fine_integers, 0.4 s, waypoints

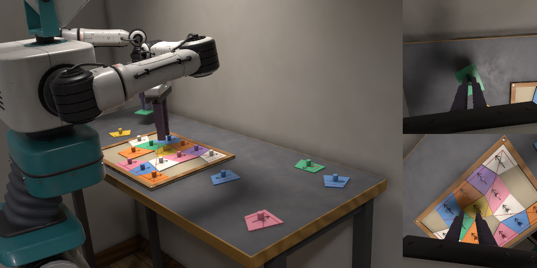R 394 78 57, 0 1 -100, -71 -71 -1, 32. L 498 395 63, 0 1 -100, 18 -98 -1, 12. Base. Camera -228 -1142 515, 50 80 -33, 83 -55 -8
39423,7815,5657,-28940,12029,-23,3236,49770,39500,6324,-31204,-2808,-91,1154,0,0,0

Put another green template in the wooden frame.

45226,-6741,5746,-28868,12283,70,3236,44602,23999,6726,-31411,-1156,-30,0,-23,0,1
